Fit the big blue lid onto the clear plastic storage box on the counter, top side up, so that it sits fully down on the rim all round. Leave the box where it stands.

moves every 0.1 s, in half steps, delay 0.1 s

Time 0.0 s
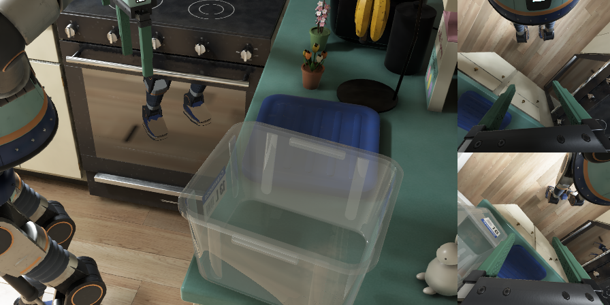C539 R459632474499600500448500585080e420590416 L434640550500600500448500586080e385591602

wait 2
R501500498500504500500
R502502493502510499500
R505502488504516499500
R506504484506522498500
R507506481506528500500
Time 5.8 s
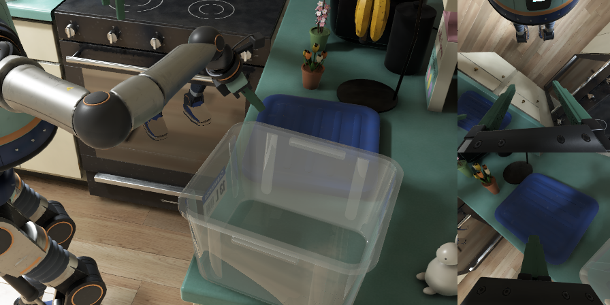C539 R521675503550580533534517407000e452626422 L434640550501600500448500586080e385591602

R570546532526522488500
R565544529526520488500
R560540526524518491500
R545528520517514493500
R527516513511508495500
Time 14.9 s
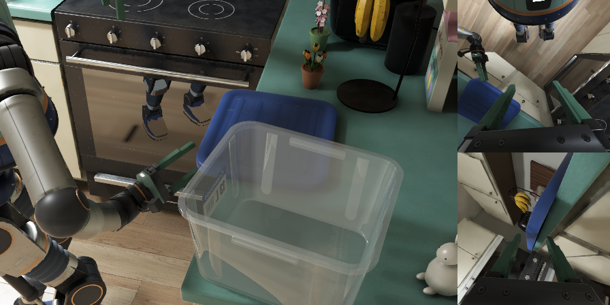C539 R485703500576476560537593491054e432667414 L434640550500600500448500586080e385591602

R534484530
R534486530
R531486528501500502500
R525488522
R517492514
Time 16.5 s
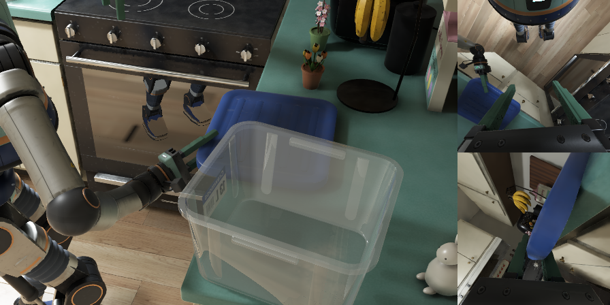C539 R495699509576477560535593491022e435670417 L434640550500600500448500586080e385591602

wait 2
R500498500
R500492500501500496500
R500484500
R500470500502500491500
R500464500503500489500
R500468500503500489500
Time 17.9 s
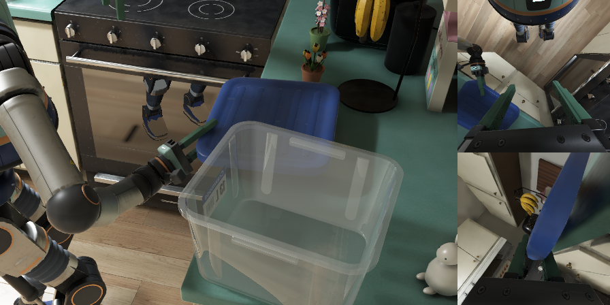C539 R495691509575471560541591492022e436667416 L434640550500600500448500586080e385591602

R502478499
R504460499
R506444498
R508426498
R508412498
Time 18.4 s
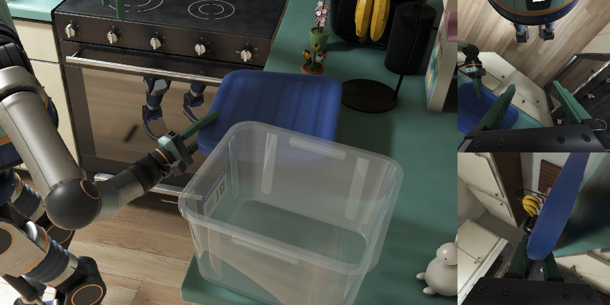C539 R496684508575472560541591492022e437662414 L434640550500600500448500586080e385591602

R508402498501498498500
R510400497
R510404497501502496500
R510414497501506496500
R510428493501512498500
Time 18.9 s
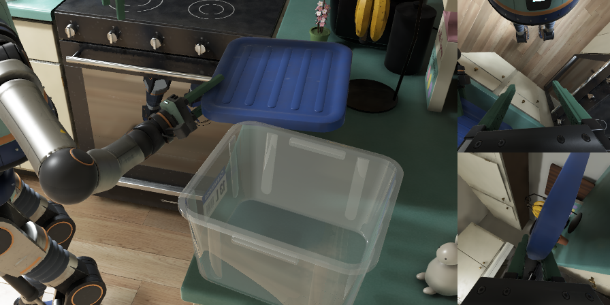C539 R499659508575473560540591491022e439643410 L434640550500600500448500586080e385591602

R512444490501516498500
R513464488501524496500
R514478485503530495500
R513492486503532495500
R512496484501534496500e517570529
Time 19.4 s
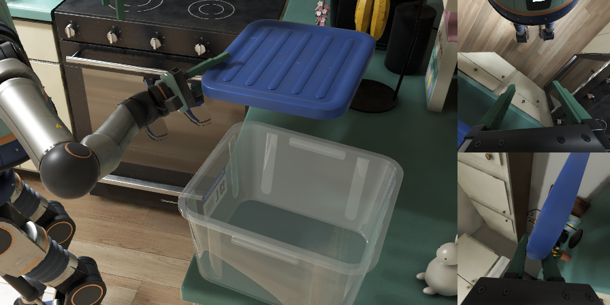C539 R503646505586472543538591484022e440644411 L434640550500600500448500586080e385591602

R512496484499534496500e517568537
R510496485499534496500
R510498483501536496500
R510496483501536496500
R511496482501534496500
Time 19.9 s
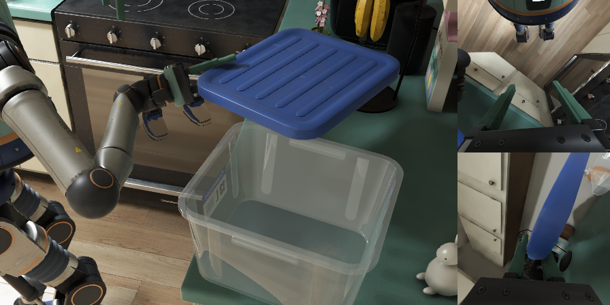C539 R506646500595471511531591472022e444665422 L434640550500600500448500586080e385591602

R513496482499534498500
R516498477499534498500
R521498473499534496500
R527500469497534497500e516512541
R532500466498534499500e517506539
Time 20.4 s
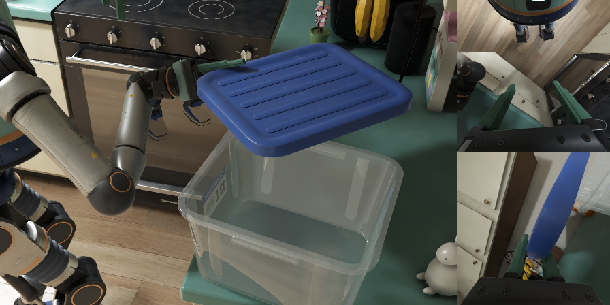C539 R510646493593470478521590463022e448677437 L434640550500600500448500586080e385591602

R534500461499536498500e512510540
R536502458499536496500e503520545
R536502460499534496500e496528551
R536504460499534498500e499524552
R534502461499534498500e504514555
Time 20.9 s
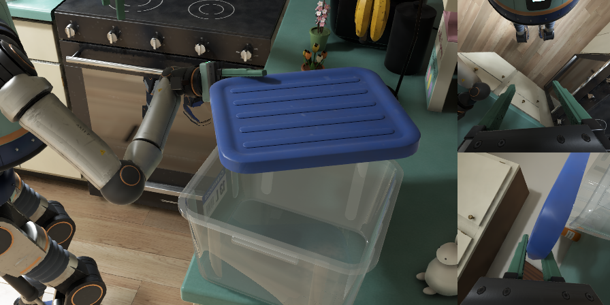C539 R520646483578468447508590458022e450682450 L434640550500600500448500586080e385591602

R533502461499536498500e511504553
R531502464498534499500e518492549
R532502466498532499500e518488549
R527502471499526498500e513490546
R521502477500520500500
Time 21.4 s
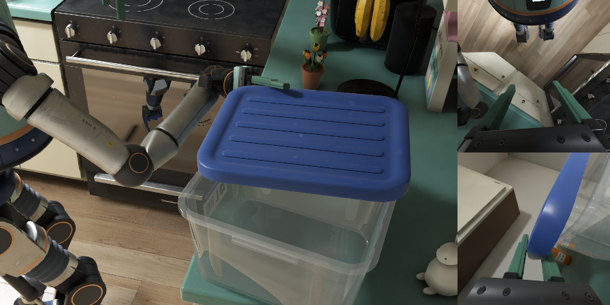C539 R529647473555467423494590457022e453682464 L434640550500600500448500586080e385591602

R512500484498514501500
R507498490498510501500
hold
R502498499
R500498500496500499500
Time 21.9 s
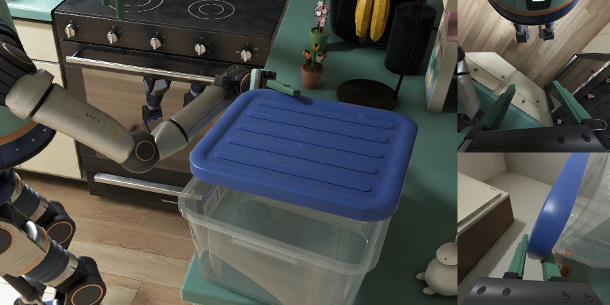C539 R532648469545468416488591459022e455680470 L434640550500600500448500586080e385591602

hold
R498500501
R498506501496502501500
R497514503
R495520504494502502500
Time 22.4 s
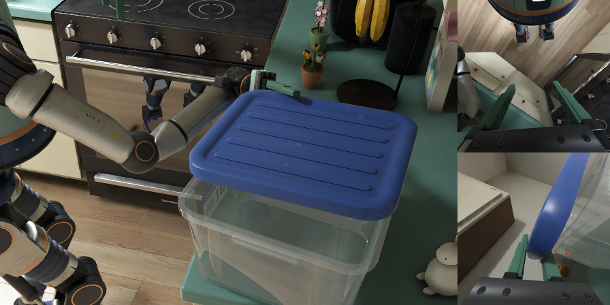C539 R532648469544467417488590458022e455680470 L434640550500600500448500586080e385591602

R493524504494502502500
R495522504
R499520502
R500516500
R502514499
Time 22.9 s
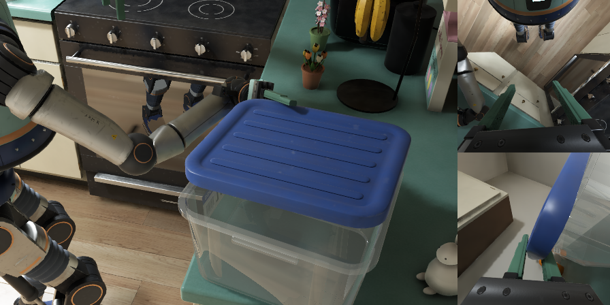C539 R531655470544466417487589457022e453682471 L434640550500600500448500586080e385591602

R504508499
R507504496500500500500
R509500495
R509500495
R505502496501500502500
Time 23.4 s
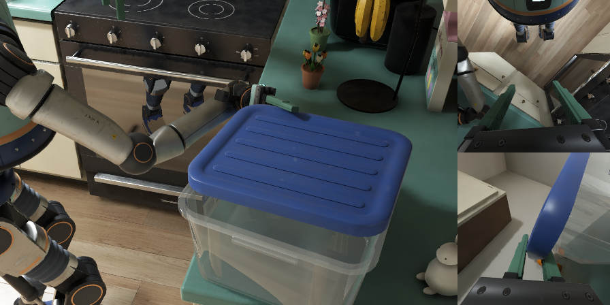C539 R532657469543467416486589457022e454682472 L434640550500600500448500586080e385591602

R503502497503500503500
R504504499502498506500
R504504499501498504500
R504502499502500501500
R501502498
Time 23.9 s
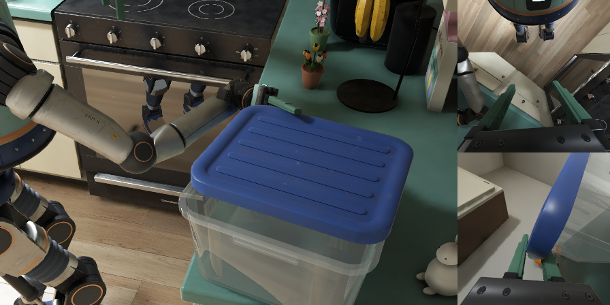C539 R533658468545471416482590459022e454682472 L434640550500600500448500586080e385591602

R499502498501498498500
hold
R499500498503500497500
hold
hold
R500502500504500499517
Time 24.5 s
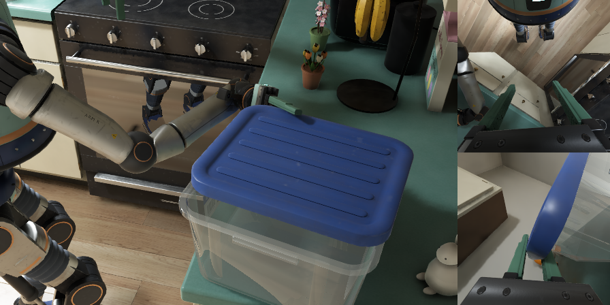C539 R534658468545472415482590460022e454681472 L434640550500600500448500586080e385591602

hold
hold
R500500500
R501502502
R506508515500496500500
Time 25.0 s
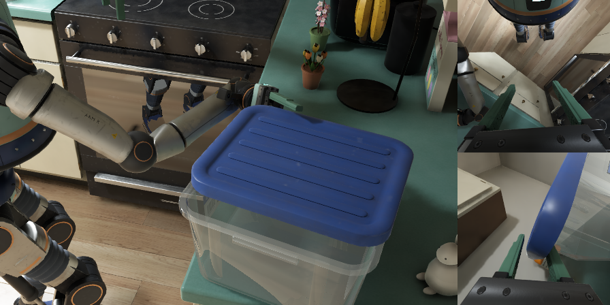C539 R534658468545473415483591462039e454681472 L434640550500600500448500586080e385591602

R511514530500492500500
R517520543500488500500
R522522548500484500500
R525516543500486500500
R525506530500488500500
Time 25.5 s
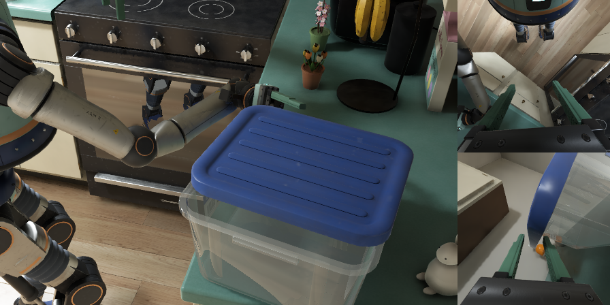C539 R538663478553473420486591460039e454681479 L434640550500600500448500586080e385591602

R530488510
R533472492
R532466482
R525470480
R509480474
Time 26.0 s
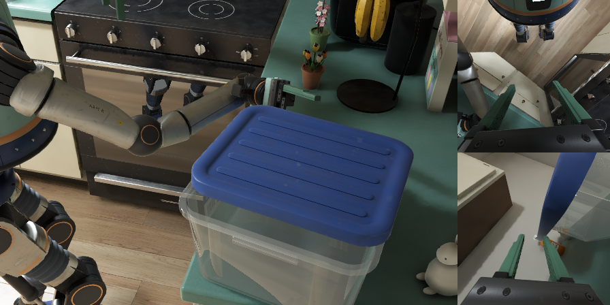C539 R546658478556473422488591460039e457675480 L434640550500600500448500586080e385591602

R493492469
R486498465
R485498463
R486498465
R487498468
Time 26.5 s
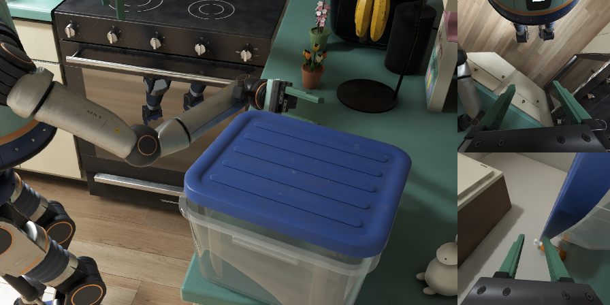C539 R544656470556473422488591460039e456679472 L434640550500600500448500586080e385591602

R488500474
R489500478
R493500483
R494500487
R495500491
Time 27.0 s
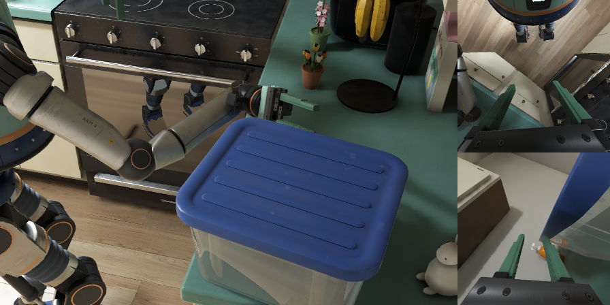C539 R541656464556473422488591460039e454681466 L434640550500600500448500586080e385591602

hold
hold
hold
R502490501502500499500
R503480503504500499500
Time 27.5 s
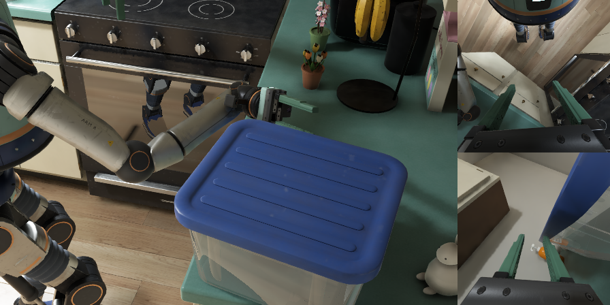C539 R541656463556473422488591460040e453682465 L434640550500600500448500586080e385591602

R501468504513500500500
R501460502521500502500
R499456496530500502500
R497460488534498503540
R494470466534498503500
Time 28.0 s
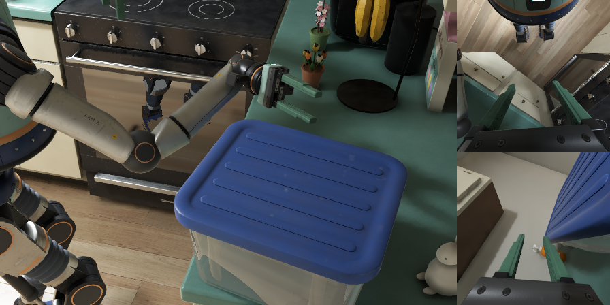C539 R541646463556489418487597478039e457678468 L434640550500600500448500586080e385591602

R491480440534500503500
R489490418534500503500
R486496408534500503500
R486500408532500503500
R488502416530500502500
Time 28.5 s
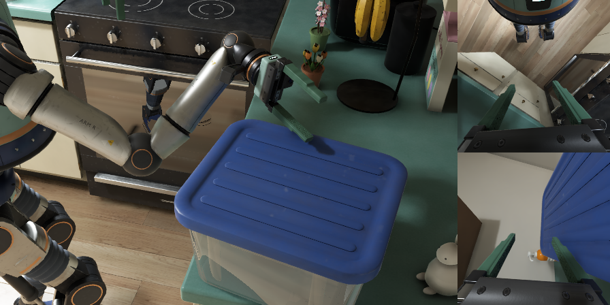C539 R538642443556517419484598510079e458676463 L434640550500600500448500586080e385591602

R490510438521500502500
R494516464513502500500
R497522484504502501500
R499526496
R500522500500500500500
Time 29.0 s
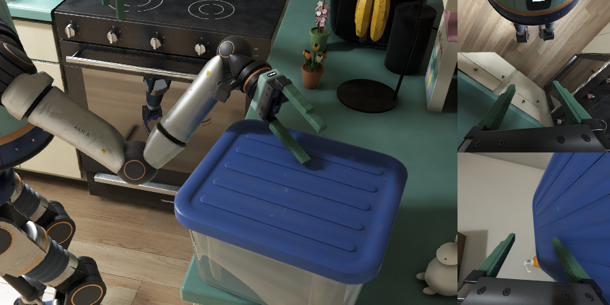C539 R537647431556529422483596524079e456677457 L434640550500600500448500586080e385591602

R501514502
R502512501
hold
hold
R502502501
R502494501
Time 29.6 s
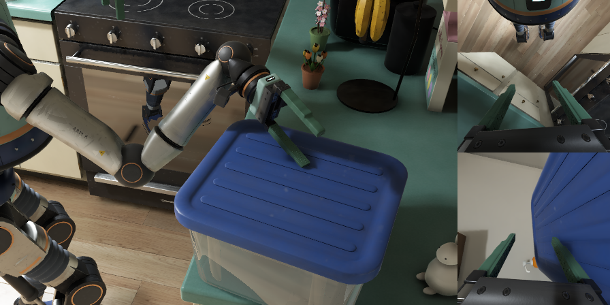C539 R536647431556528422484596523078e455678457 L434640550501600500448501586080e385591602

R499478511
R496464522
R490464545
R485472565
R484478580
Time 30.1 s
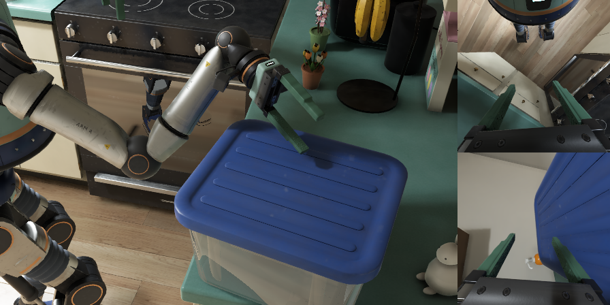C539 R536641436556529422483596524079e458674461 L434640550500600500448500586080e385591602

R482480589e505496582
R481482591e494502608
R481484593e487496612
R481484587e482490603
R482486576e479488587
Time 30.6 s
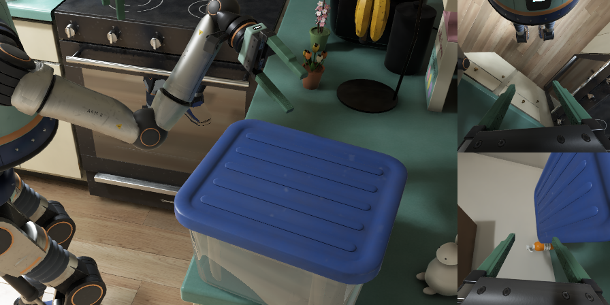C539 R531636460556530422483596524079e459673484 L434640550500600500448500586080e385591602

R488490558e485488556
R492494538
R496498516
R499500504
hold
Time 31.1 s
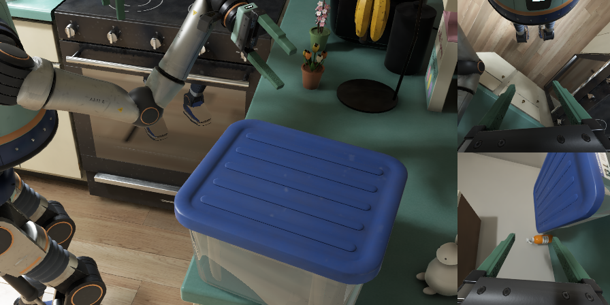C539 R527633474556529422483596524079e455670497 L434640550500600500448500586080e385591602

hold
hold
hold
hold
hold
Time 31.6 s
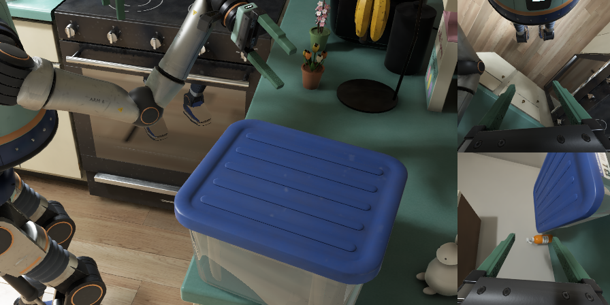C539 R527634474556529422483596524079e455670497 L434640550500600500448500586080e385591602

hold
hold
hold
hold
hold
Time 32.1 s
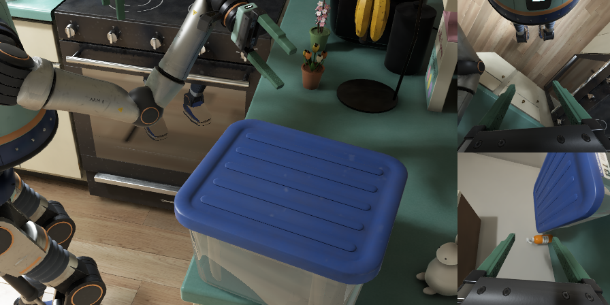C539 R527634474556529422483596524079e455670497 L434640550500600500448500586080e385591602

done
